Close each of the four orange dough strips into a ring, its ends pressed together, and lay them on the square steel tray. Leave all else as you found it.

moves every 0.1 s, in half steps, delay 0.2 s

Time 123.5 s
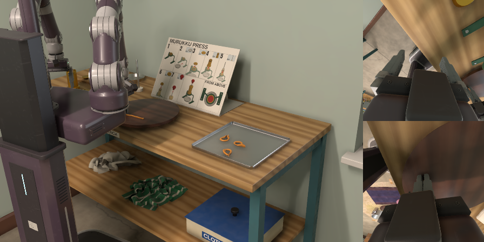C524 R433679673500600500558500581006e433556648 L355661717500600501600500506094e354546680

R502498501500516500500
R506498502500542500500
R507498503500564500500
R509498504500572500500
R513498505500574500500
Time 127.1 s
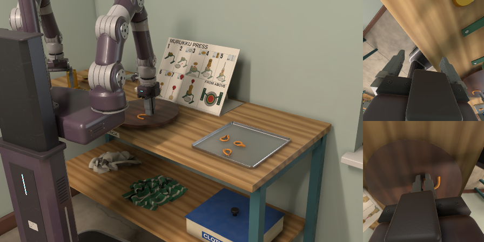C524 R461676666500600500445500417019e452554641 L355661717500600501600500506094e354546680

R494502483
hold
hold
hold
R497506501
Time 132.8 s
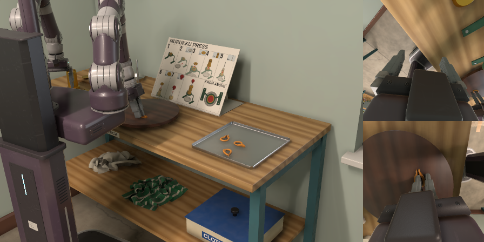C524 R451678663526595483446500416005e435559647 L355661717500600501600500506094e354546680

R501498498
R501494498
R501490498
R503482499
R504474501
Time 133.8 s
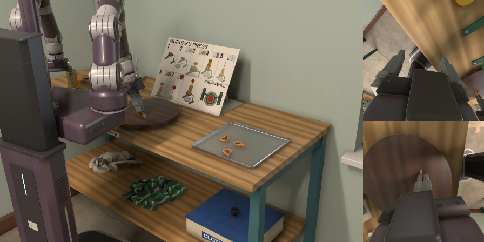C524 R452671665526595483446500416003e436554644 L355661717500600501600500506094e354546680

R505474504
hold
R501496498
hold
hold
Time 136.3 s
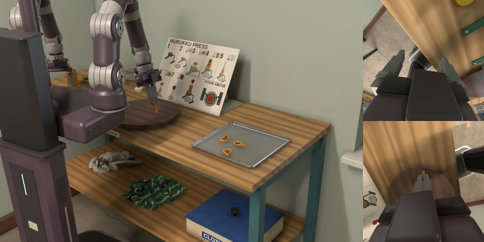C524 R470660651520595476424500435003e447545632 L355661717500600501600499506094e354545680

R583498418499548497500
R583502418499546497500
R587506418499544497500
R588510416499544497500
R587516418499540497500
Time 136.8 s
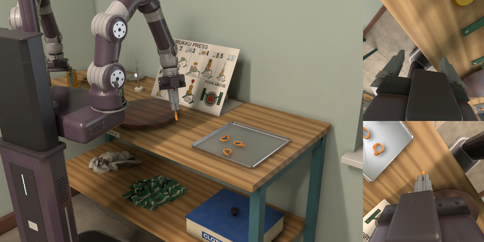C524 R491659631508595470404499472003e462545623 L355661717500600501600499506094e354545680

R587520420499538497500
R581526422498532499500
R574532430499528497500
R563536443499522497500
R547532456499514497500
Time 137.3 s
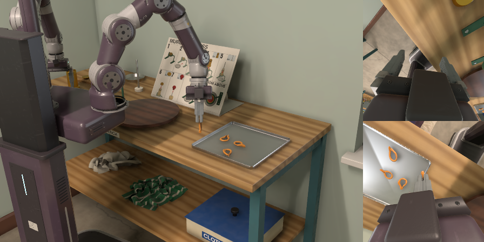C524 R513664611496595469400499507003e480552613 L355661717500600501600500506094e354545680

R530526471499508497500
R517518483499504497500
hold
hold
hold
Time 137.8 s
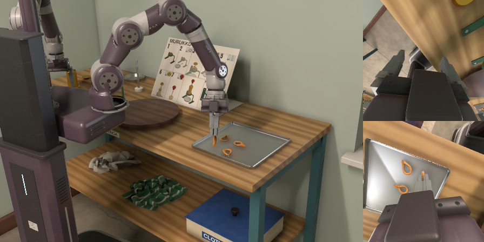C524 R524672601493595470402499520003e490560609 L355661717500600501600500506094e354545680

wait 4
R498498499
hold
hold
R496516500500502500500
R494532500
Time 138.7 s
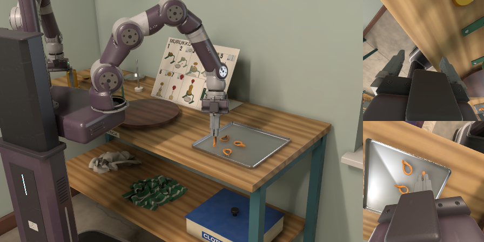C524 R524672601494595469402500520003e490560609 L355661717500600501600500506094e354545680

R491534501
R487522501
R484518502
R482514502
R485512501
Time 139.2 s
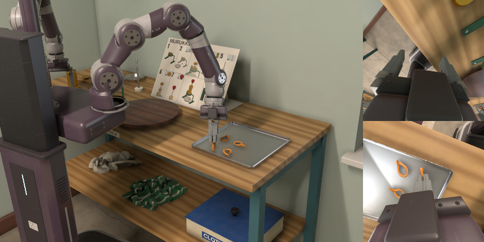C524 R523679601493595469402500521003e493564610 L355661717500600501600500506094e354545680

R489510500
R493510502
R494510500500500500507
hold
hold
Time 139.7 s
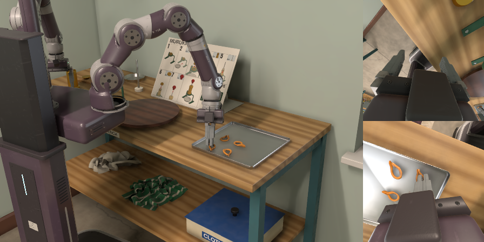C524 R520683602493595469402500520007e493566611 L355661717500600501600500506094e354545680

hold
R498488499
R498476499
R504470495
R508474490
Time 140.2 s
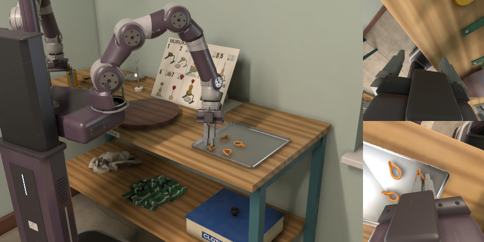C524 R520682602493595469402500520010e493566611 L355661717500600501600500506094e354545680

R511478489
R510482491
R504488495
hold
hold
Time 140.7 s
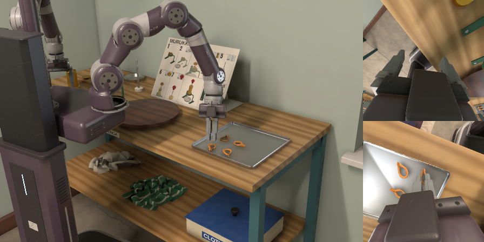C524 R522676600493595469402500521010e491562609 L355661717500600501600500506094e354545680

hold
R505498504503500499500
R512496513508502497512
R522498528513504494500
R531500542519506495500
R541506554526508495500
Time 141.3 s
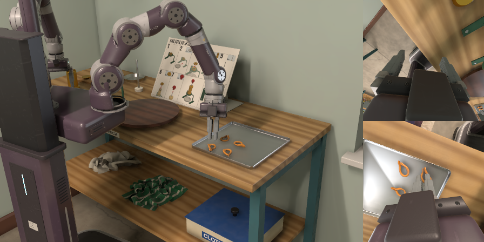C524 R523676601494596471402500521012e491562609 L355661717500600501600500506094e354545680

R549510562531510493500
R546512558529512492500
R537512549524510492500
R526510533517506494500
R514508518
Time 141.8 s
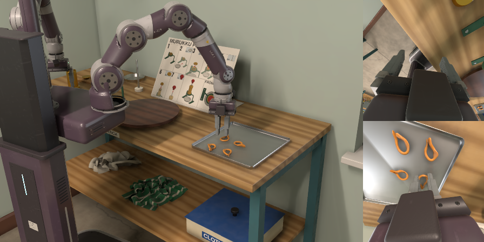C524 R534678615498600492404500529022e494565609 L355661717500600501600500506094e354545680

R505504508
hold
hold
hold
hold
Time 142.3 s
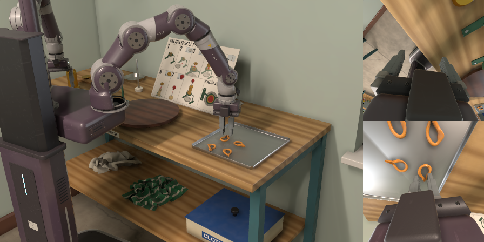C524 R538680620500600500405500531022e496567610 L355661717500600501600500506094e354545680

R498488499
R496474499500500500528
R491452496
R481434495
R465418491
R453410488
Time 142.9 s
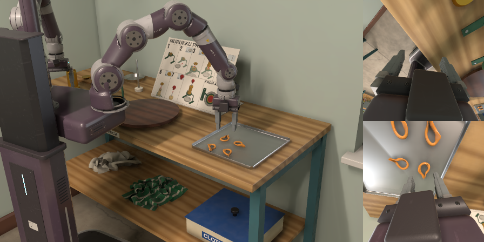C524 R537673620500600500405500531050e494564609 L355661717500600501600500506094e354545680

R447418486
R449436487
R461458491
R474478494
R487490495
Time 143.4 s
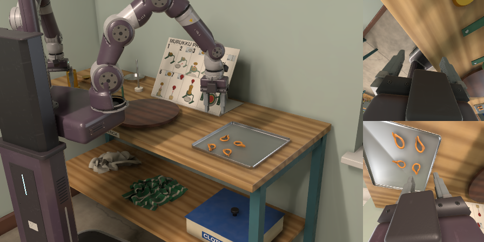C524 R525654617501600500405501531050e479548605 L355661717500600501600500506094e354545680

R493496495502500501500
hold
R498498499
hold
hold
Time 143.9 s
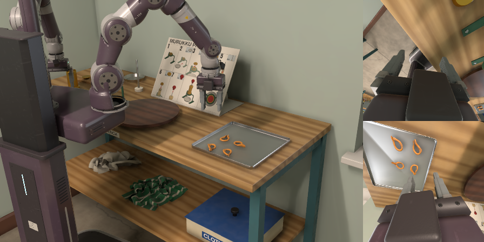C524 R523653616500600501405500531050e475545604 L355661717500600501600500506094e354545680

hold
hold
hold
hold
hold
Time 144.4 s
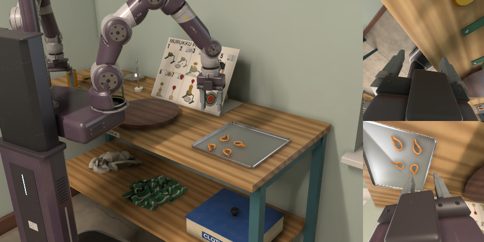C524 R523653616500600500405500531050e476545604 L355661717500600501600500506094e354545680

hold
hold
hold
hold
hold
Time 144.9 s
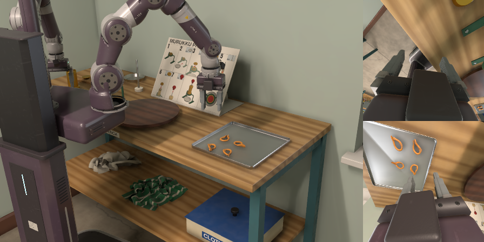C524 R523653616500600500405500531050e476545604 L355661717500600501600500506094e354545680

done
